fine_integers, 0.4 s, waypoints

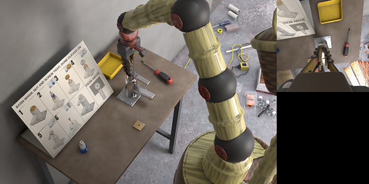R 495 -357 180, 0 0 -100, -43 -90 0, 7. Base. Camera 171 661 1493, 16 -56 -81, -96 -27 0
49532,-35676,17964,30620,-6964,-16,735,0,0,0

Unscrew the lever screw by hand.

49372,-35098,17964,30251,8456,12,495,27,-79,0
